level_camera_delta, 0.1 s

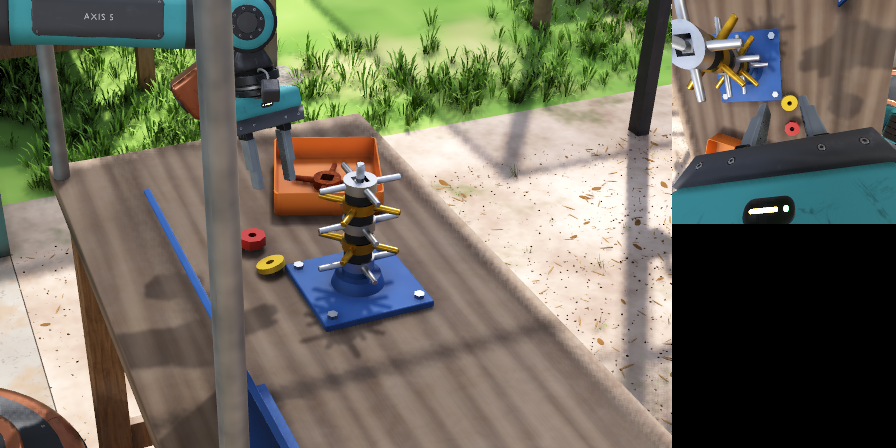R -83 780 1404, 17 94 -28, -85 0 -53, 41. Camera 951, 0 52 85, 100 -1 0

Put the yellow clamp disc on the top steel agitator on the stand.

R476555510501449502503
